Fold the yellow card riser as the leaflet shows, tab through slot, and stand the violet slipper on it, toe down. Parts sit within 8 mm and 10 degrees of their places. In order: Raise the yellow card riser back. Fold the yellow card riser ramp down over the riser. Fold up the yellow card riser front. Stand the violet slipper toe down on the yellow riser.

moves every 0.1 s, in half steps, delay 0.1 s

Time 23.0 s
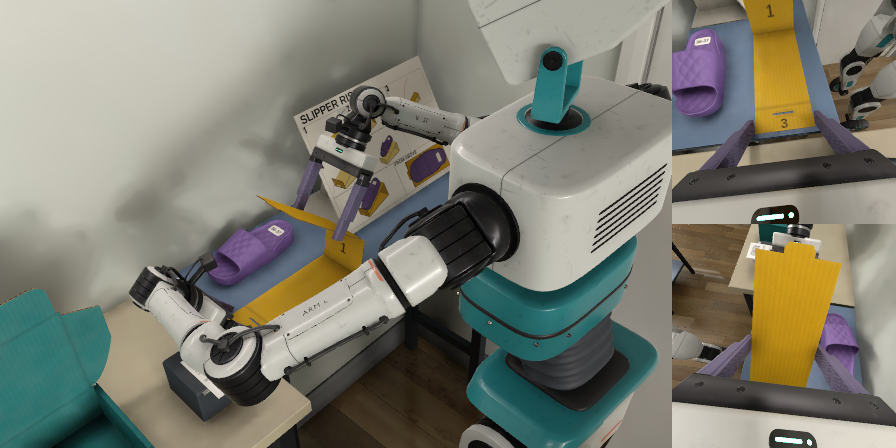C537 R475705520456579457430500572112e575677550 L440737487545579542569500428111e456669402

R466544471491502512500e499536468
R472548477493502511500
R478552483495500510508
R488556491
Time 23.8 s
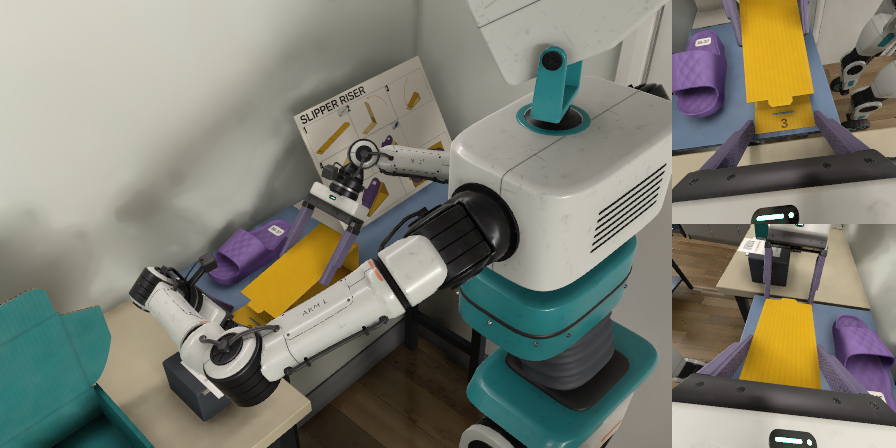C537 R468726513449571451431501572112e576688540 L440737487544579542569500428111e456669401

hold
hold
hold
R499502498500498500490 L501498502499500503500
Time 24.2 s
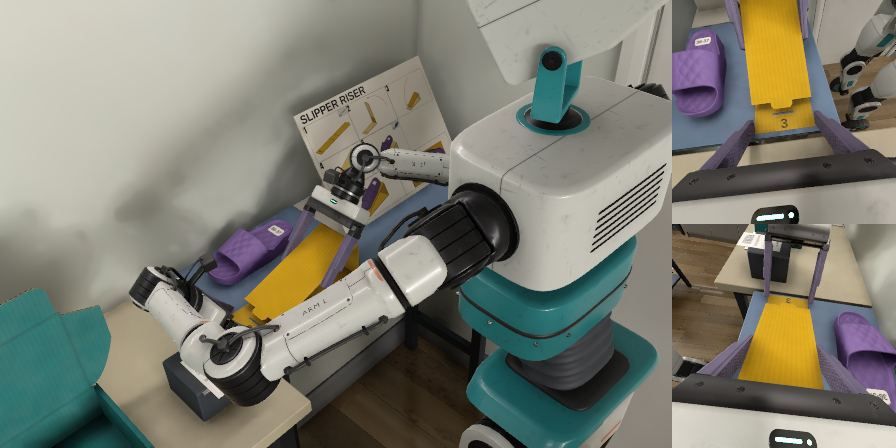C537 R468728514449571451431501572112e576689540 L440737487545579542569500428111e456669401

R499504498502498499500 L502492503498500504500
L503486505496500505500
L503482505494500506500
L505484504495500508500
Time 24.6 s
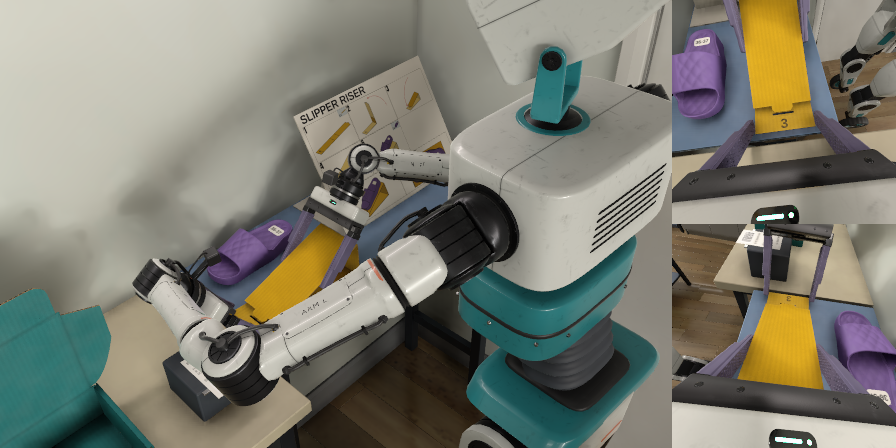C537 R468729514450572452431501572111e576689540 L441735488542582540569500428111e456668401

L506484506496500505500
L508484509496500505500
L509484511496500505500
L512482512
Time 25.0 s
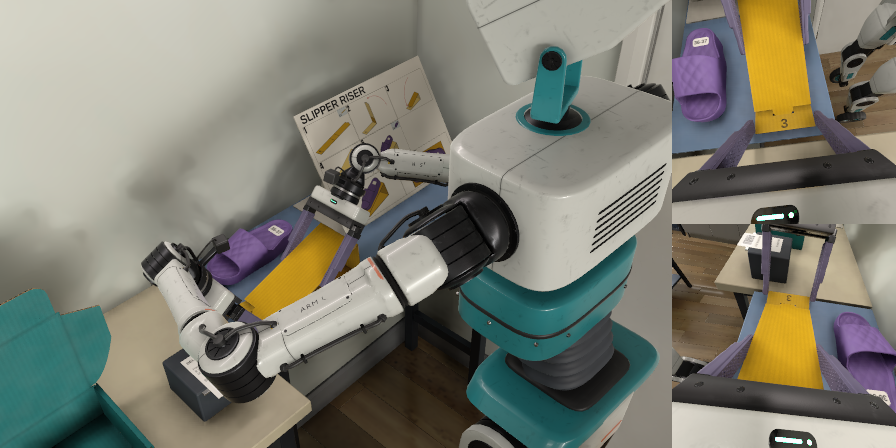C537 R468728514449571451431500572111e576689540 L442733489537586536570500428111e455666400

L513484513500502500500
L517484516500502500500
L518486517
L512490512
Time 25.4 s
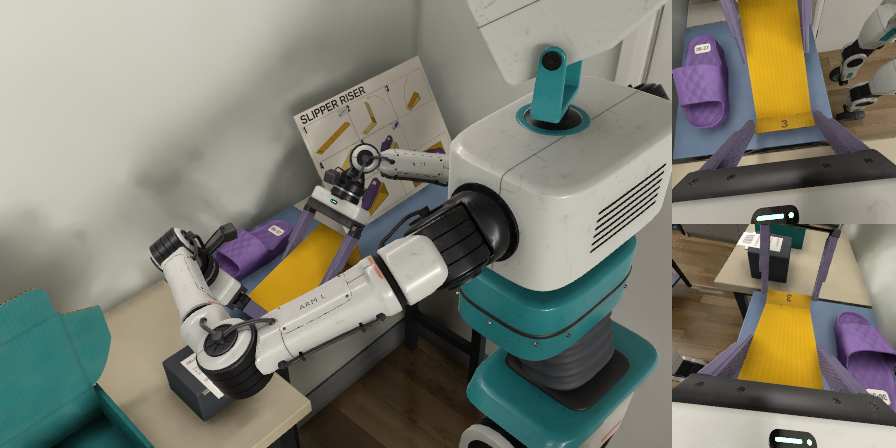C537 R468728514449571451431500572111e577689540 L444730491535587534569500428111e454665401

L513490513
hold
L511492510
hold
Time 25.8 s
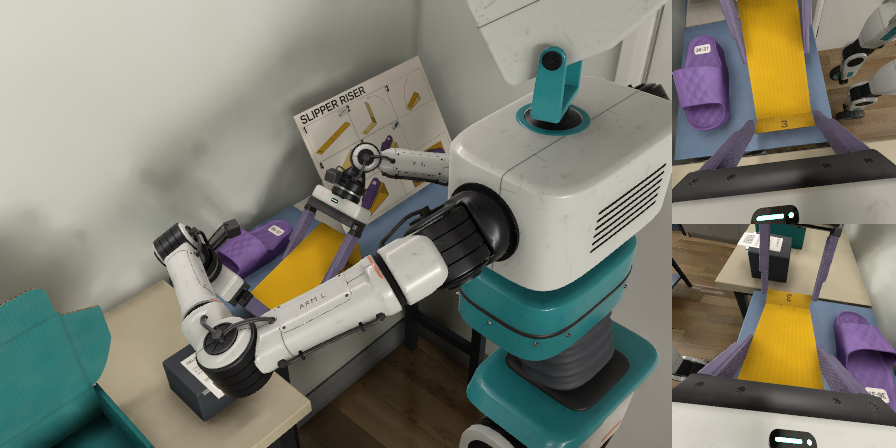C537 R468728514449571451431500572111e577689540 L445729492534588533570500428111e454665402

hold
hold
L510494508504502495510
hold
hold
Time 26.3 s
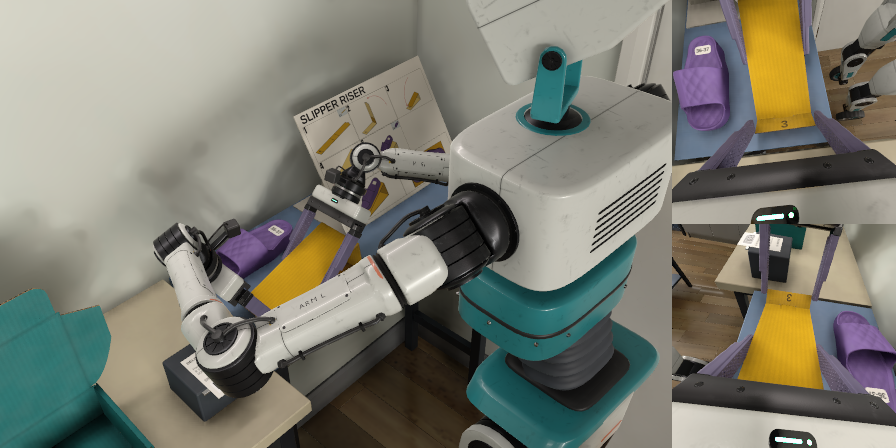C537 R468728514449571451431500572111e577689540 L445729492535588534570500428111e454665402

R497502495503500498500
L497502499
L495506496502500499500
L492510491505500497500
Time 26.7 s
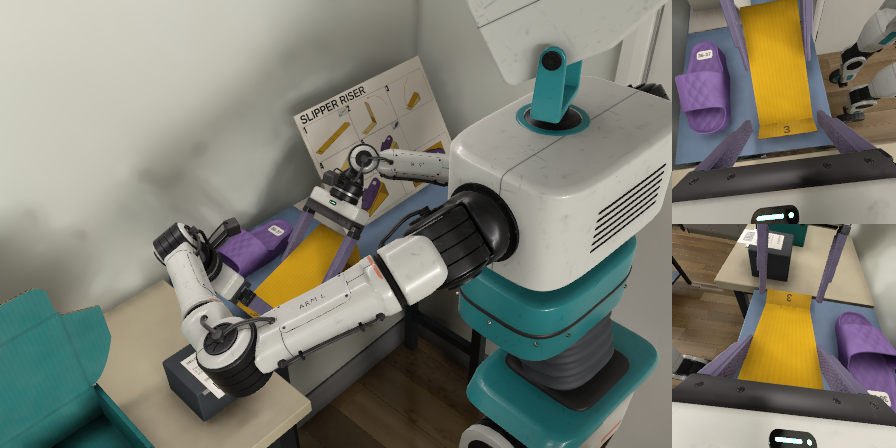C537 R468729513450572452430500572111e576688540 L446728493536586535569500428121e454665402

L487516487506500494500
L485520486506500491500
L485520486508500490500
L483518484508498493500
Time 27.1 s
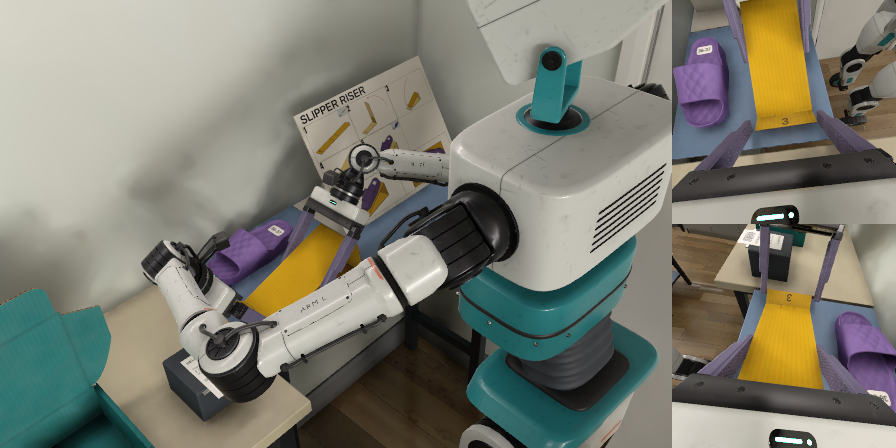C537 R468729513450572452431500572111e576688540 L443732490541583539569500428121e455666401

L486516488506498494500
L489512490504500495500
L495506496503500498500
hold
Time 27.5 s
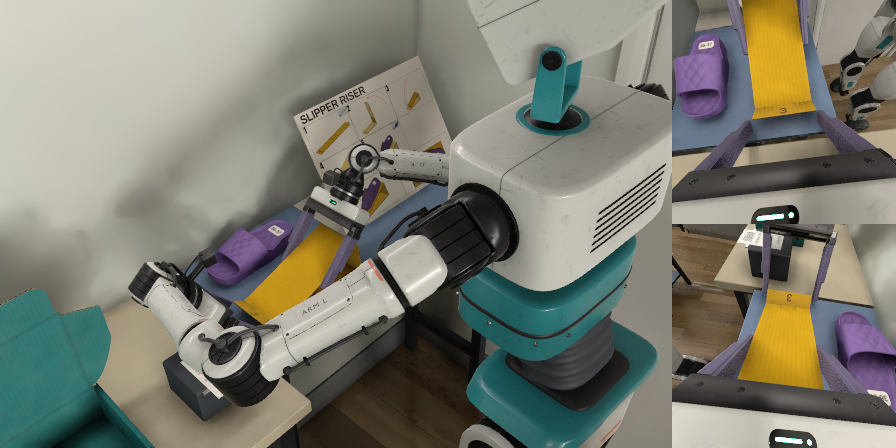C537 R468729513450572452431500572111e576688540 L440735487544579543569500428121e456668401

R500500500 L499500498500500500500
L500500500500500500460
L500500500
hold
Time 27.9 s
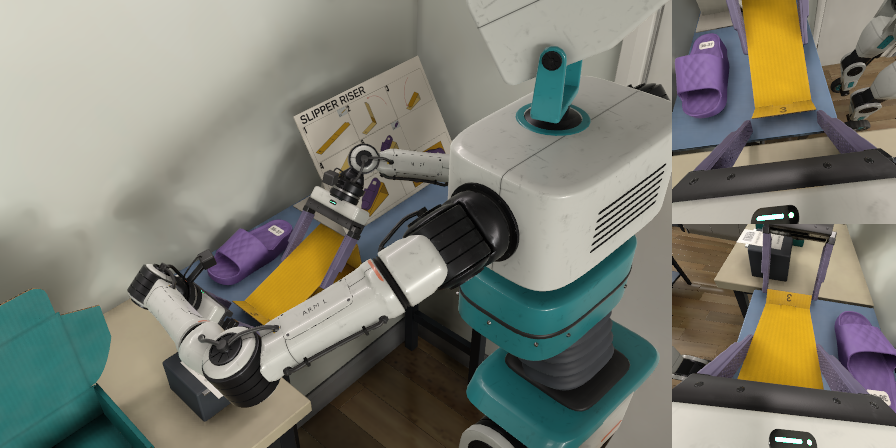C537 R468729513450572452431500572111e576688540 L440735487544579543569501428121e456668400

hold
hold
hold
L501498502
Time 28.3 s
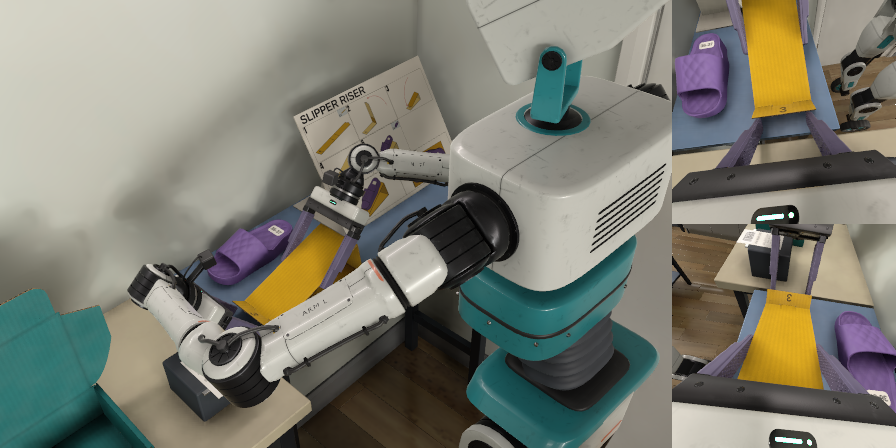C537 R468729513450572452431500572111e576688540 L440735487544579543569501428081e456668400

L505490504
L510482508
L512480512
L518480517
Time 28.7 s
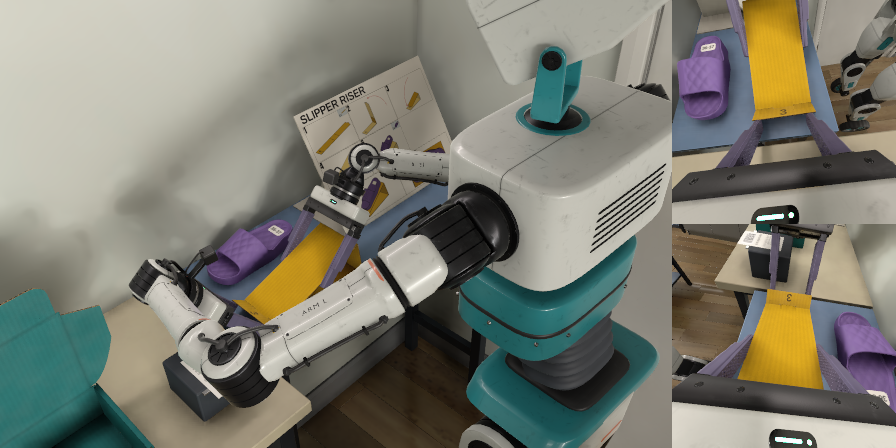C537 R468728514450571451430500572111e576689540 L441733488543579543570500428081e456667400

L520482521
L521486520
L521486520
L519490519
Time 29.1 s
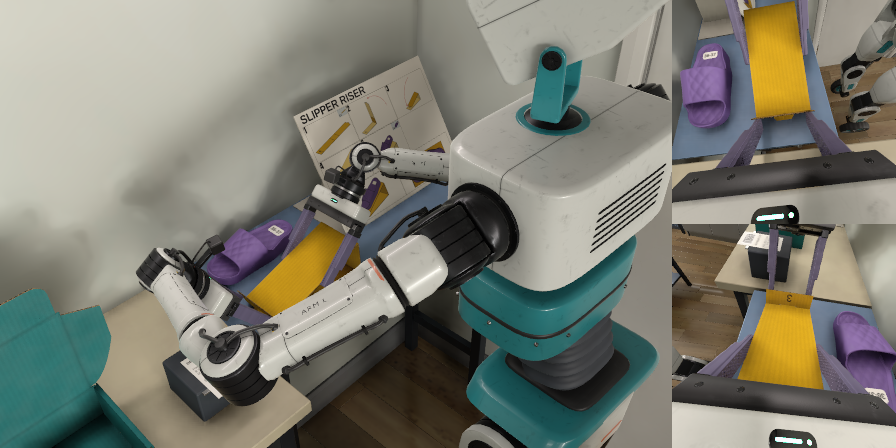C537 R468728514450571451431500572111e577689540 L444730491543580542570501428081e455666400

L518492517
L518494517
L515496514
hold
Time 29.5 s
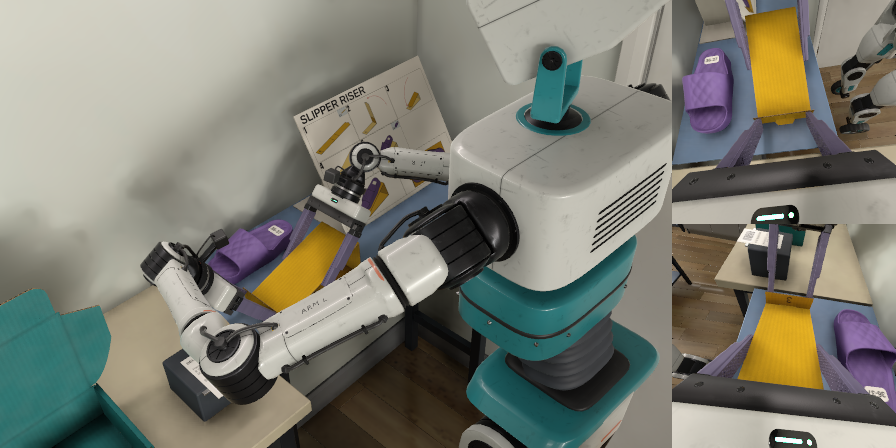C537 R469728515450572452431500572111e576688541 L445729492543580542570501428081e455666400

L509500506
L504502502
L499502498
L494502494
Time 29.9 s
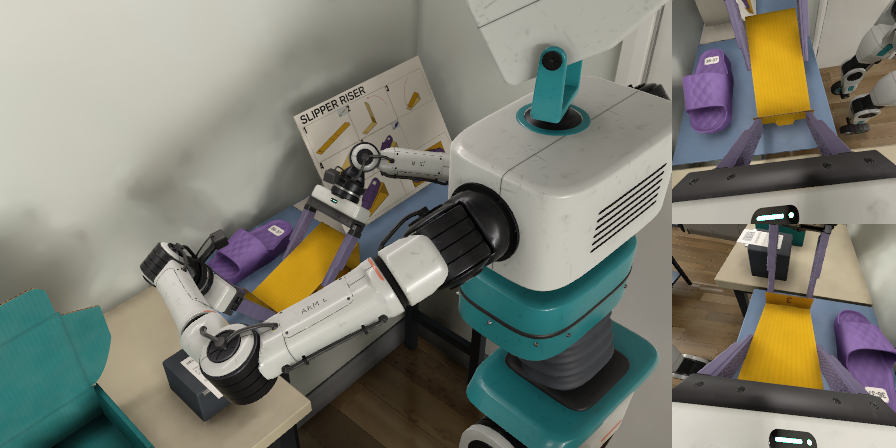C537 R468728514450572452431500572111e576688540 L445729492543579543570501428081e455666400

L493502492
L493504492
hold
hold
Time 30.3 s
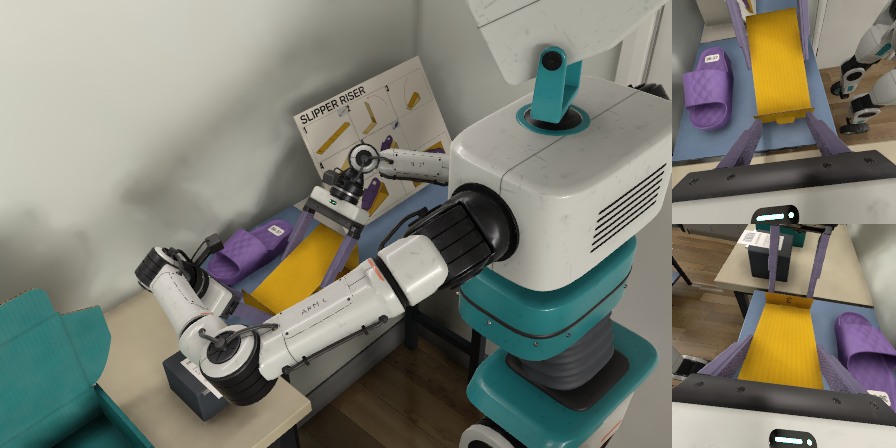C537 R468728513450572451431500572111e576688540 L444729491544579543569501428081e455666400

hold
R500502500500500500515
L500500500
hold
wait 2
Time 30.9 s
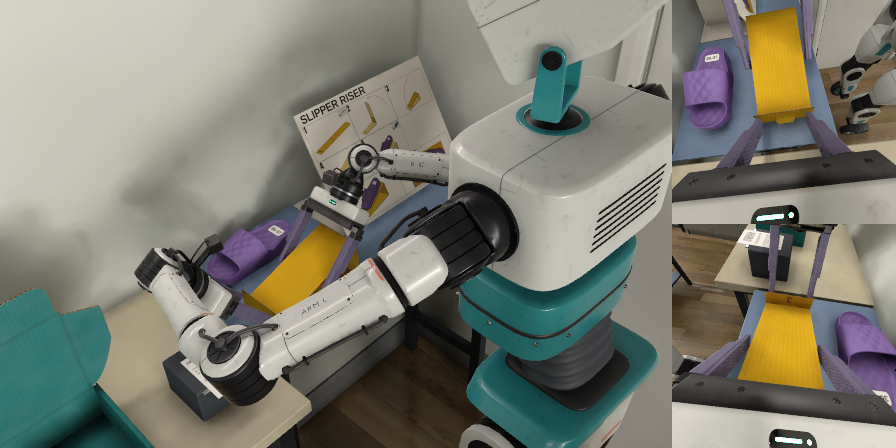C537 R468729513450572451431501572126e576688540 L444729491544579543569501428081e455666400

hold
R507490508 L491490494500500500540
R518472517 L479470485500500500540
R529456529 L475462506499500503540
R542446542 L481468554499500505540
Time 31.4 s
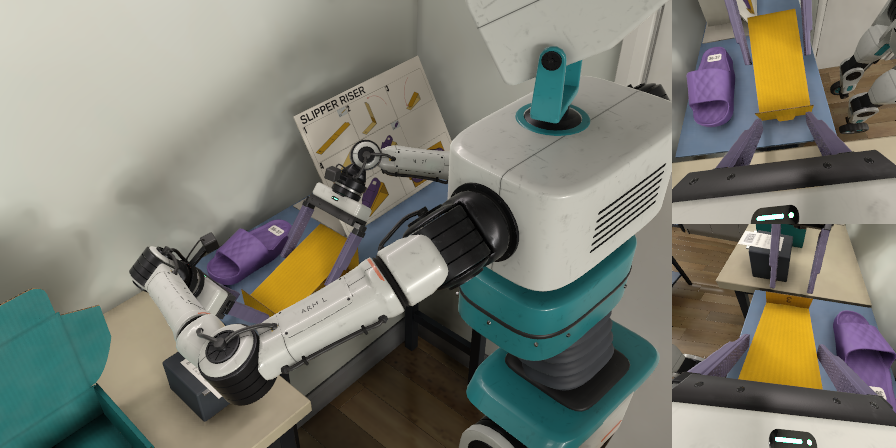C537 R470726515450572452431500572126e577688542 L441726489544579543570500428086e455665399

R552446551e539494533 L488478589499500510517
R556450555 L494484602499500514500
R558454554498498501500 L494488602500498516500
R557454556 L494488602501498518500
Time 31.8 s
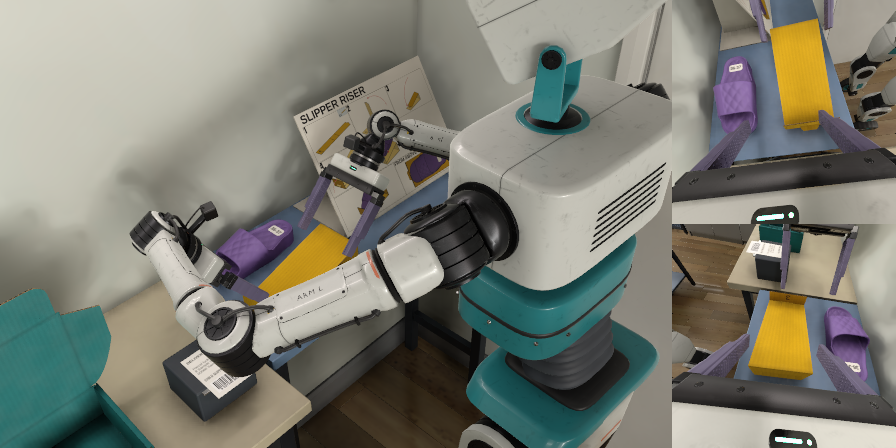C537 R480714526450572452431500572126e586687549 L438721505539582543569505428126e453666413

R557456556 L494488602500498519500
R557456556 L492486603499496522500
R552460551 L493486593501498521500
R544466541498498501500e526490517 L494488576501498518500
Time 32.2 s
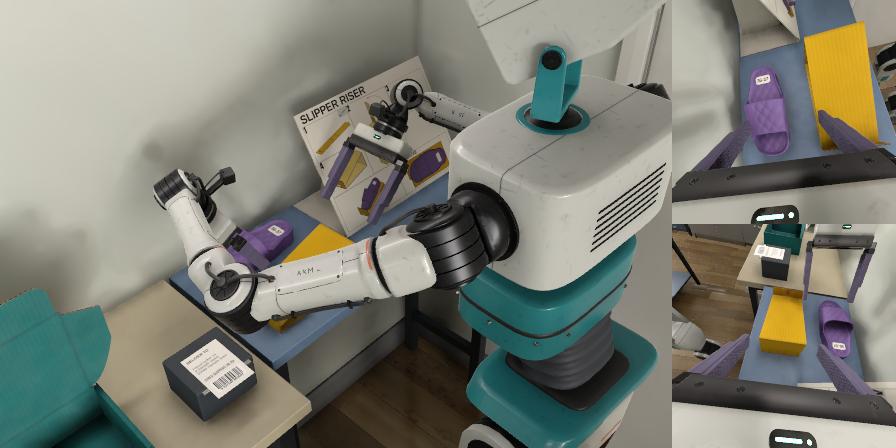C537 R493704539449571451430500572126e596683557 L437718528526587543569514429125e453665433

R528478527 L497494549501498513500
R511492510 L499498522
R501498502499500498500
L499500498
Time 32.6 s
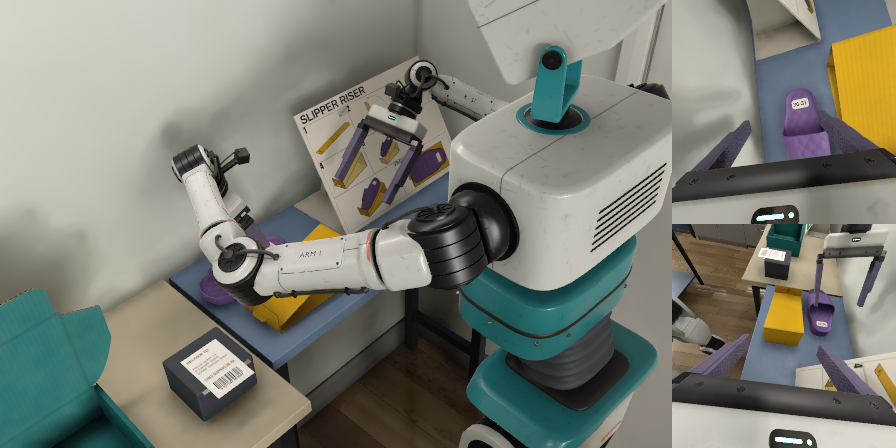C537 R500699545449570450430500571126e600682560 L436716540518589543568521429125e454663442

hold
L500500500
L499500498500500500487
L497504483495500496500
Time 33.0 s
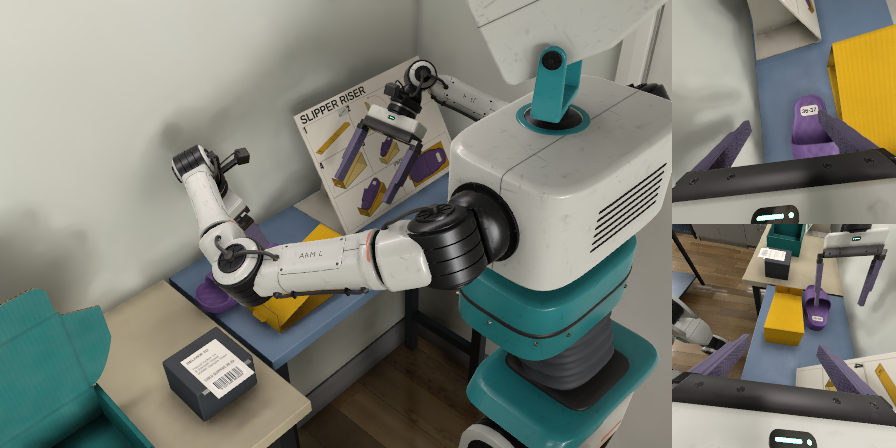C537 R500699545450571450430501571126e600682560 L436716540518588543568521430125e454663442

L492508463489500490500
L487512444485500486500
L486516431481500484500
L491536447485500486500
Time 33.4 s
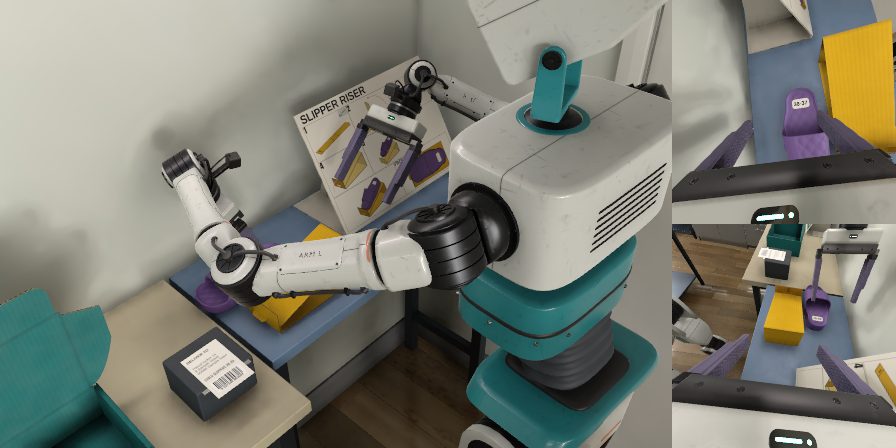C537 R500699545450571450430501571126e600682560 L434718532523590537569511429112e454662441

L499558475490500492500
L510564497495502496500
L512556509
L509544511
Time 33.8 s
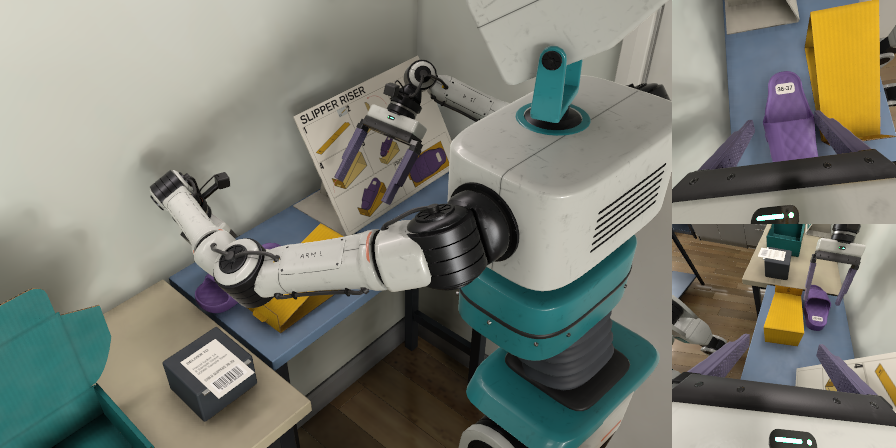C537 R500699545450571450430501571126e600682560 L434729525531591529569500428112e455664443

L508532509
L504518507
L502506503
hold
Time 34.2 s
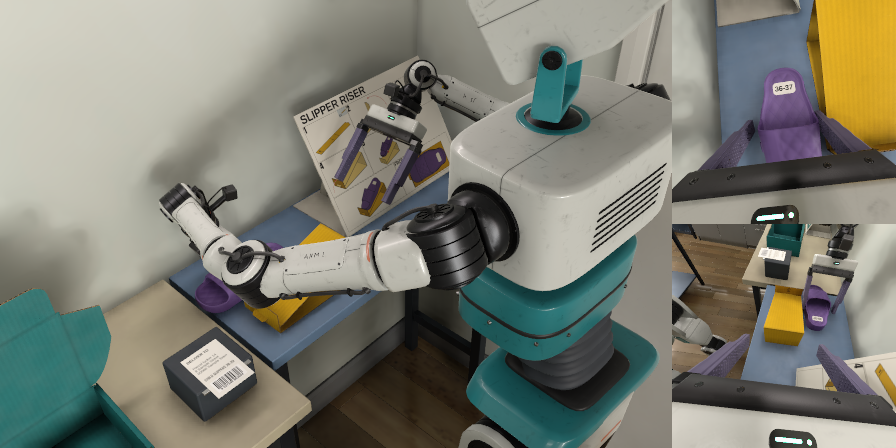C537 R500699545450571450430501571126e600682560 L436736527531591529569500428112e457667445

L500500500500500500470
L500500500
hold
hold
hold
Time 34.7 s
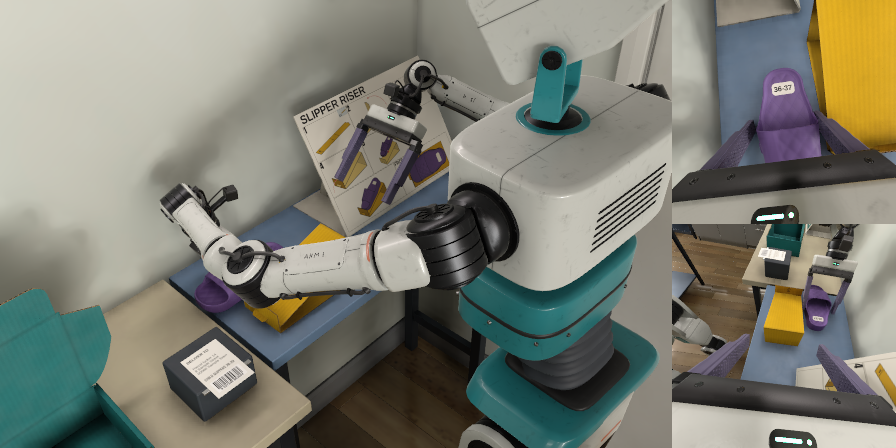C537 R500699545450571450430501571126e600682560 L436736527531591529569500427098e457667445

hold
L500500500
L500490500
L500478500
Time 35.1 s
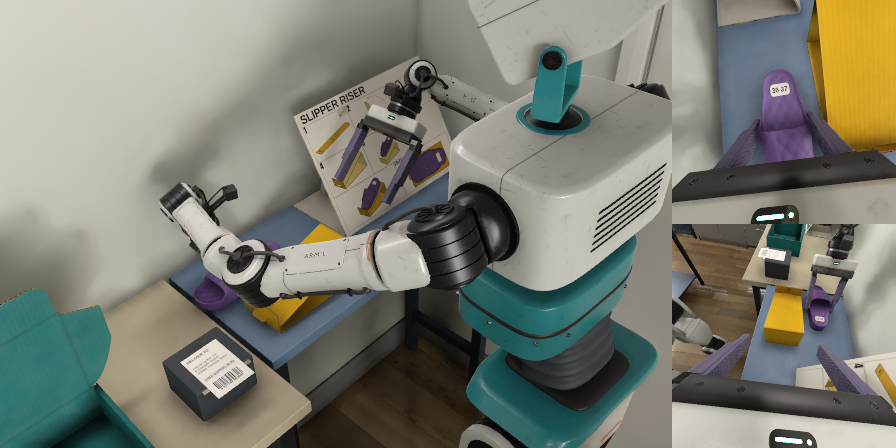C537 R500699545450571450430501571126e600682560 L436736527530591529569500428084e457667445

L500462500
L500452500
L500454500
L500464500
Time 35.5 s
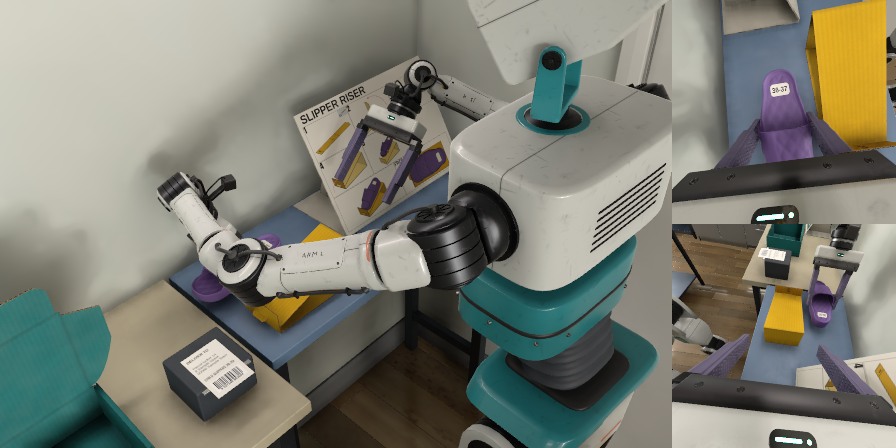C537 R500699545450571450430501571126e600682560 L436728527530591529569500428083e455664444

L500478500
hold
hold
hold
